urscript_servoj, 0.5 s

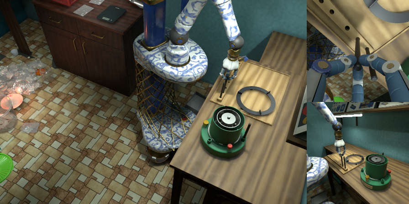R joints -54 16 -33 134 16 33 59, 353 131 161, 0 0 -100, 64 -77 0, 5, tips 0 -11 146, 9 5 146, -10 6 146. Torso joints 587. Base. Camera 1014 -939 1340, -51 40 -76, 62 78 0
servoj([-0.9497, 0.2811, -0.5810, 2.3369, 0.2863, 0.5821, 1.0236])
rq_move(245)
set_thumb([0.000, -0.011, 0.146])
set_index([0.009, 0.005, 0.146])
set_middle([-0.010, 0.006, 0.146])
set_torso([0.587])
set_base([0.000, 0.000, 0.0000])

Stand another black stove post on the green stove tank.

servoj([-0.9182, 0.2284, -0.6903, 2.1808, 0.2021, 0.7930, 1.1679])
rq_move(240)
set_thumb([0.000, 0.007, 0.135])
set_index([-0.014, -0.008, 0.130])
set_middle([0.011, -0.006, 0.130])
